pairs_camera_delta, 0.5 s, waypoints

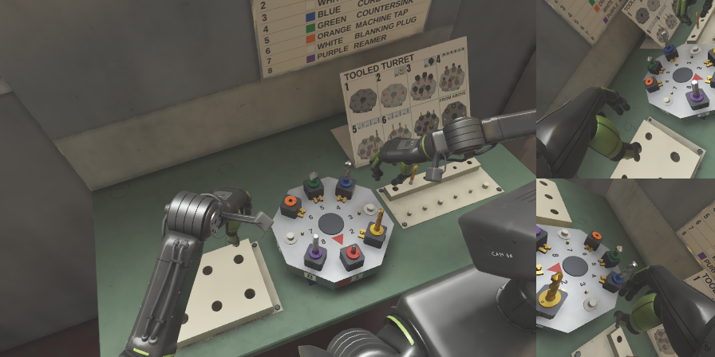R 295 -2 923, 2 59 81, -85 -42 32, 25, tips 15 27 124, 24 67 125, 6 66 125, -10 40 66, -21 39 59. L -59 97 769, 10 62 78, -18 78 -60, 58, tips 15 -10 125, 24 -83 126, 6 -83 125, -10 -40 66, -21 -40 59. Base. Camera 929, -10 -62 -78

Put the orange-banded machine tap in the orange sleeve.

R: position x=+112 y=-46 z=+88 rotation rx=+0.9 ry=+5.3 rz=+6.0 grip=-1 thumb thumb_x=+0 thumb_y=+0 thumb_z=+0 index index_x=+0 index_y=+1 index_z=+0 middle middle_x=+0 middle_y=+0 middle_z=+0 ring ring_x=+0 ring_y=+0 ring_z=+0 little little_x=+0 little_y=+0 little_z=-1 | L: position x=+1 y=+0 z=+0 rotation rx=+0.0 ry=-0.1 rz=+0.0 grip=-1 thumb thumb_x=+0 thumb_y=+0 thumb_z=+0 index index_x=+0 index_y=-1 index_z=+0 middle middle_x=+0 middle_y=-1 middle_z=+0 ring ring_x=+0 ring_y=+0 ring_z=+0 little little_x=+0 little_y=+0 little_z=-1 | base forward=+0 left=+0 turn_left=+0.0
